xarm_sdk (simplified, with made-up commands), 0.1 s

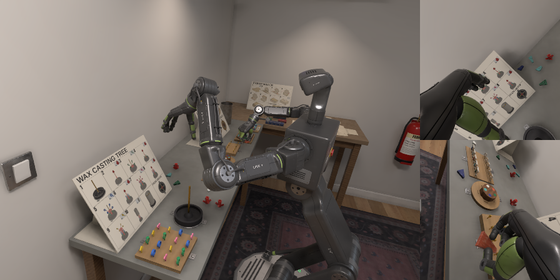R 457 -321 74, 2 0 -100, 33 95 1, 8, tips 18 31 107, 18 61 108, 7 45 63, -10 42 56, -22 41 51. L 424 389 361, 1 0 -100, -100 -1 -1, 96, tips 15 12 123, 21 -106 124, 4 -106 125, -13 -107 122, -28 -104 102. Base. Camera -148 1109 736, 48 -78 -40, -84 -55 7
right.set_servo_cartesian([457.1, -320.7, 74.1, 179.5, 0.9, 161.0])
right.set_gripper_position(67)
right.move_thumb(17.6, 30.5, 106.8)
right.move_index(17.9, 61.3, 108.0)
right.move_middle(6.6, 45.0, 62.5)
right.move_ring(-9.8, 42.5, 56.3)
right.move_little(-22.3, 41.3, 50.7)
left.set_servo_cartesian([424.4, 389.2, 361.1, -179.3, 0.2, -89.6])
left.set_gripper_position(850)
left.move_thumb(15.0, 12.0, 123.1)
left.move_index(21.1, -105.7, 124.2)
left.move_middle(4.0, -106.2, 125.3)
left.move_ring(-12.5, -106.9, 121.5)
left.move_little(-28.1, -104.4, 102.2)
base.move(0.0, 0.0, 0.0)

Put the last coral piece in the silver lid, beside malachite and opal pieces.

right.set_servo_cartesian([457.5, -319.3, 74.5, 179.6, 0.9, 161.0])
right.set_gripper_position(34)
right.move_thumb(17.1, 32.0, 104.9)
right.move_index(18.9, 56.7, 106.0)
right.move_middle(6.6, 45.0, 62.9)
right.move_ring(-10.1, 42.8, 56.7)
right.move_little(-21.8, 42.1, 51.1)
left.set_servo_cartesian([424.8, 390.8, 360.4, -179.3, 0.1, -89.6])
